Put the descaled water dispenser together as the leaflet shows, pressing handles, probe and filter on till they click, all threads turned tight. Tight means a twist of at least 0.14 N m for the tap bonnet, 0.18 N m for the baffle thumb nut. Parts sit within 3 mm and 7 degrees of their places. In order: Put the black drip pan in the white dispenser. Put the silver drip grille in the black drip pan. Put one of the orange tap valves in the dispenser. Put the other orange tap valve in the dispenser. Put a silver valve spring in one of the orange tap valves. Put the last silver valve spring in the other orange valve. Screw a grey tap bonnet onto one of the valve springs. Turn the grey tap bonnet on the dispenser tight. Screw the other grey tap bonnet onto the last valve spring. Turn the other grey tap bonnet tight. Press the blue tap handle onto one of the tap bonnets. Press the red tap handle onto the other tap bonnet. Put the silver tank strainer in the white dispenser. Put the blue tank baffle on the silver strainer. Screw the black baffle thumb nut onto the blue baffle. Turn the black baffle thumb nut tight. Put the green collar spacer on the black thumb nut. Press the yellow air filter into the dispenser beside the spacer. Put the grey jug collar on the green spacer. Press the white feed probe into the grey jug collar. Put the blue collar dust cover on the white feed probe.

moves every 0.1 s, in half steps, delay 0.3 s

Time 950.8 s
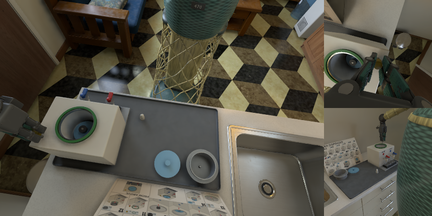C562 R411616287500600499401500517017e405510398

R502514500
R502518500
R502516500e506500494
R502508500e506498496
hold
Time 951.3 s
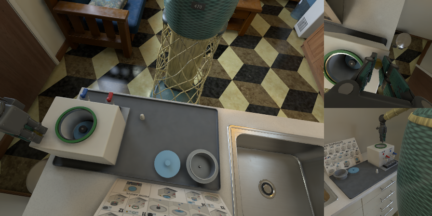C562 R411618287500600500401500517017e405511397

hold
hold
hold
R502512500
R502522500
R500526500
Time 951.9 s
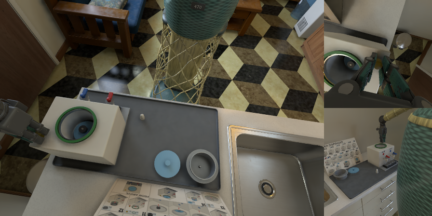C562 R411620286500600499401500517017e405512396

R500530502
R500532502
hold
hold
R500522502
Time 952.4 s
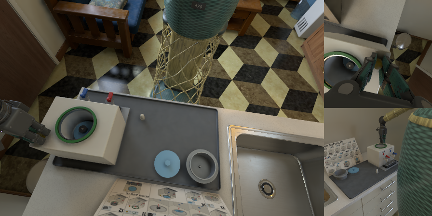C562 R411621286499600499401499517017e406513396

R500514500
R500504500
R500498500
hold
R500496500
hold
R500496500500500500500
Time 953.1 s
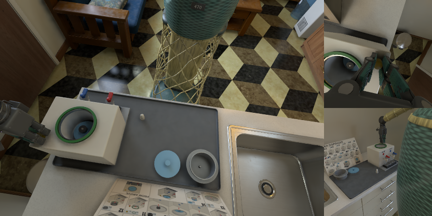C562 R411621286500600499401500517017e405512396

R500496500500500500510
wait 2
R502500500
R502498500
R504480500
R506462500
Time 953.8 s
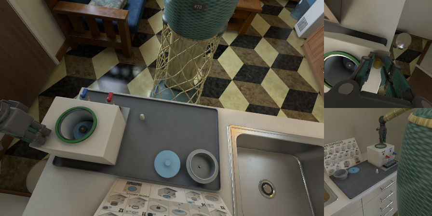C562 R410621286499600499401499517028e405512396

R520464499
R540478497500500500540
R566490492500500500540
R588498489500500500540
R602502489500500500540e539478469
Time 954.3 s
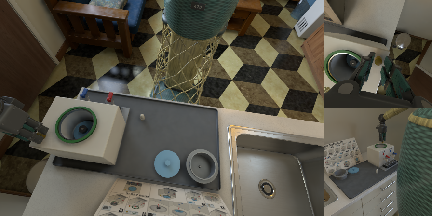C562 R412615286499600499401500517028e406509397

R608504491500500500540e545478465
R610508491500500500530e547482463
R610512489
R608512487
R608512487
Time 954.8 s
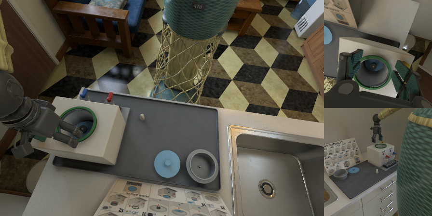C562 R438615284499600499401499517103e418503389

R608514489
R608518489
R606524487e563500454
R604532487
R602536487
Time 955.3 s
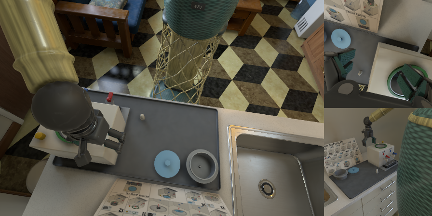C562 R468619281499600499401499517112e432502377

R600538487
R600542487
R600544489
R600544489500500500500
R600542487e577524460
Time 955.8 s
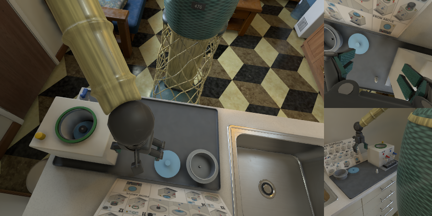C562 R496628277499600499401500517112e450505365

R600544487
R600544489
R598544489
R596546489
R594544489498500500500
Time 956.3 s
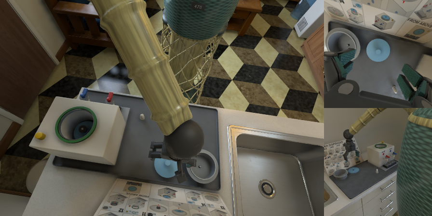C562 R521640274499600500401499517112e466512355

R588540489e573534476
R568530492
R544518495
R520510497
hold
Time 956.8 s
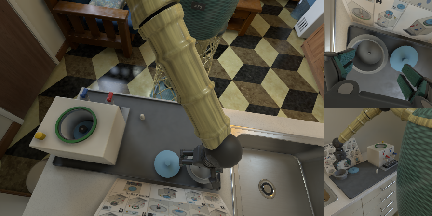C562 R549653271499600500401499517112e488524346

hold
hold
R502516502
R500532502
R500538502
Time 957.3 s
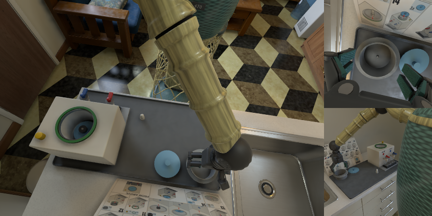C562 R553655270499600499401500517112e490526345

R500530502
R500516502
hold
hold
R500500500500500500460
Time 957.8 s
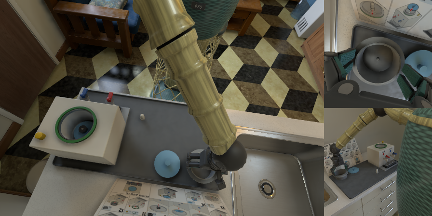C562 R553662271499600499401500517112e491530344

R500500500500500500460
R502500500500500500460
R500500500500500500490
R500500500500500500490
R500500500500500500490
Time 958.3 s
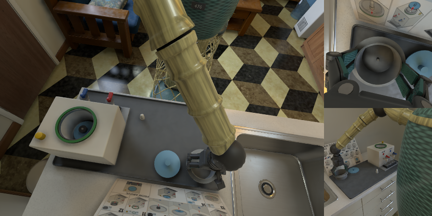C562 R553662271500600499401500517105e491531344

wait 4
R496480502
R490462504
R468450509
R444448514e453452521
R425444518e439446528
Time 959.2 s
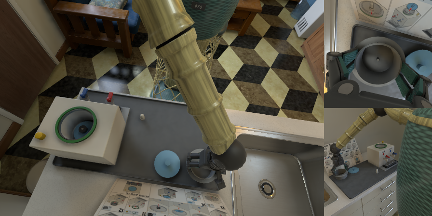C562 R552658271499600499401500517105e489527345

R415442523e429446532
R411438523e427446536
R411438523e427448540
R411438523e427452544
R411440523e429454546
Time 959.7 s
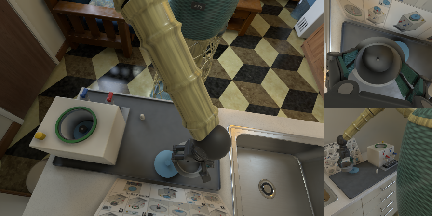C562 R532643276500600499401500517105e473513353

R411440523502500500500e429458548
R411438521e431462550
R409440523e432464554
R409442523e434468554
R409446523e436472556
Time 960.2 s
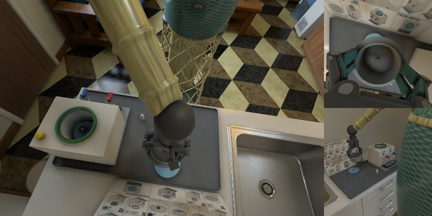C562 R507627282500600499401500517105e453501366

R407450523e438476556
R403456523e438482558
R401460523e438486558
R399474525e438496554
R397482525e440500552
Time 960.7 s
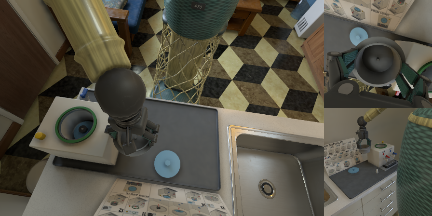C562 R481612288500600499401500517105e435493381

R395490525e441506550
R395494523500500500500e443510550
R401500523e449512546
R409502523
R430502516
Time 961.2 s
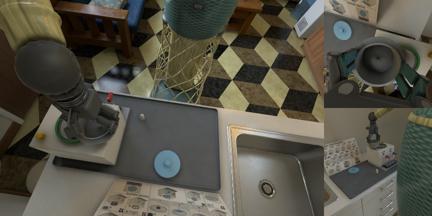C562 R452608294500600499401500517105e418494396

R454502511
R478502505
hold
hold
hold
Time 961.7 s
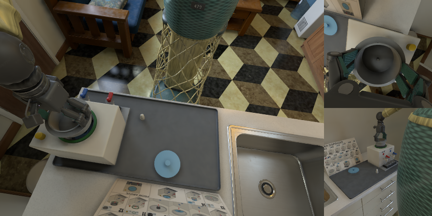C562 R435609298500600499401500517105e409497403

R502510502
R502520502
R502520500
R502514500
R502510500
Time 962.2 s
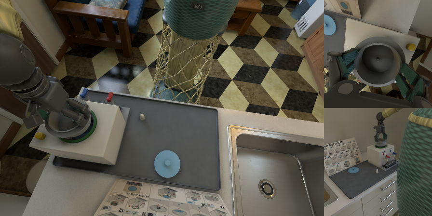C562 R435611298500600499401500517105e410498403

R502508500
R502504500
hold
hold
hold
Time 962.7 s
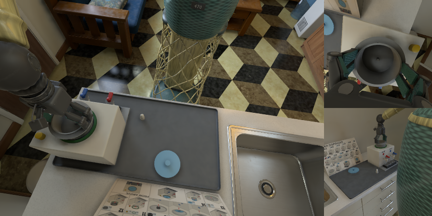C562 R435614298500600499401500517105e409499401

hold
R502516500
R502534500
R500540500
R500534500500500502510
R502518502
hold
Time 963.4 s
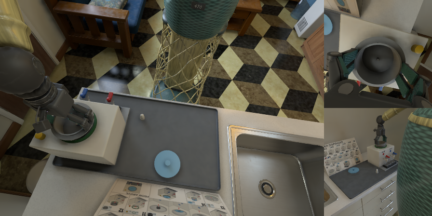C562 R436619298500600499401500517105e409502399

R502498502
hold
hold
R500480500
R504460504
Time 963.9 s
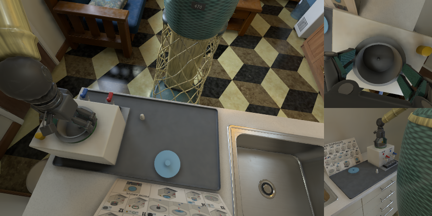C562 R436623298499600499401499517112e410502398

R514452516
R527458529500500500460
R543466545500500500460e507460532
R558476562502500500460e511456534
R568488572502500500460e511460532
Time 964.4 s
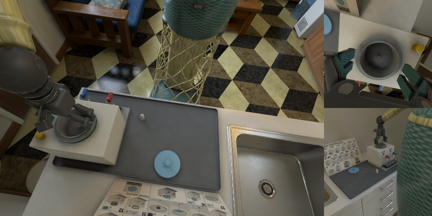C562 R437615301499600499401499517112e410497403

R572500574500500498462e511466526
R574516572e514472514
R574530566e520478499
R572546556502500500500e527488479
R569556542
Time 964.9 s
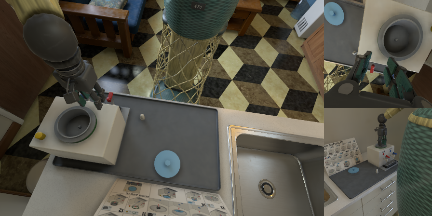C562 R454612318499600498401500517029e413487410

R565570524
R560582508
R556588496
R552588490
R548584487
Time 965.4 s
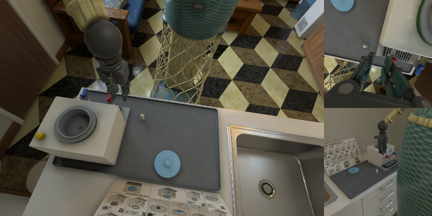C562 R472627330499600499401499517029e423487398

R544578485
R532560487
R520540491
R510518498
R504504500
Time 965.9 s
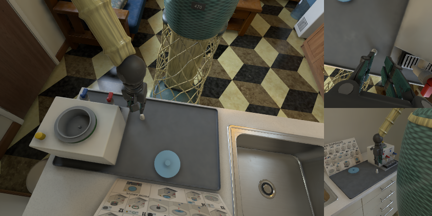C562 R485650327499600500401499517029e435497378

hold
hold
R500514500e512504490
R500530502
R500534500
